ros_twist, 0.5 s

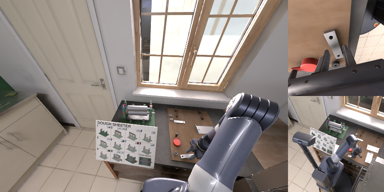R 343 -130 43, -6 35 -94, -99 -17 0, 34. Base. Camera 27 162 798, 78 8 -61, 10 -99 0

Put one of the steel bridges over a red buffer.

twist: {linear: {x: 0.000, y: 0.000, z: -0.025}, angular: {x: 0.00, y: 0.00, z: 0.00}}
gripper: {position: 0.034}
cmd_vel: {linear: {x: 0.000, y: 0.000}, angular: {z: 0.000}}
